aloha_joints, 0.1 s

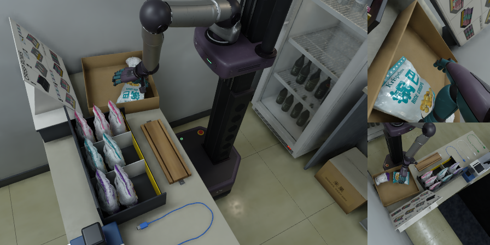R joints -15 75 -25 115 31 -29 1, 416 -170 907, -22 -35 -91, 89 -46 -4, 96, tips 15 -32 111, 21 125 111, 4 126 112, -13 126 108, -30 122 87. Torso joints 918. Base. Camera 683 838 1896, -32 -55 -77, -90 42 8
[-0.261, 1.310, -0.430, 2.012, 0.537, -0.508, 0.016, 1.00, 0.015, -0.032, 0.111, 0.021, 0.125, 0.111, 0.004, 0.126, 0.112, -0.013, 0.126, 0.108, -0.030, 0.122, 0.087, 0.918, 0.000, 0.000, 0.000]

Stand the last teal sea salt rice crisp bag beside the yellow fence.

[-0.256, 1.406, -0.406, 1.933, 0.616, -0.492, 0.046, 1.00, 0.014, -0.032, 0.111, 0.021, 0.126, 0.110, 0.004, 0.126, 0.111, -0.013, 0.127, 0.108, -0.029, 0.122, 0.087, 0.918, 0.000, 0.000, 0.000]
